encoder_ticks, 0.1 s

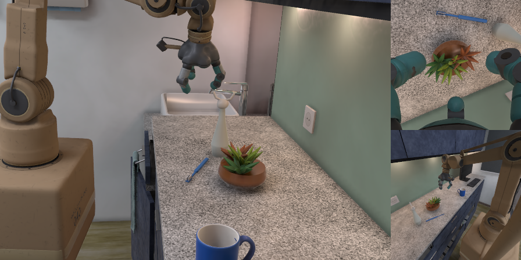R joints 5 6 106 16 91 -56, 492 19 1181, 0 28 -96, 62 75 22, 70, tips 0 -45 119, 40 23 119, -40 23 119. Torso joints 127. Camera 469 -1083 1420, 2 95 -33, 100 -1 5
2106,2120,3256,2231,3085,1407,70,0,-45,119,40,23,119,-40,23,119,127

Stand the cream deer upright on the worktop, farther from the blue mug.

2061,2141,3275,2277,3054,1546,63,0,-43,119,35,20,118,-35,20,118,127
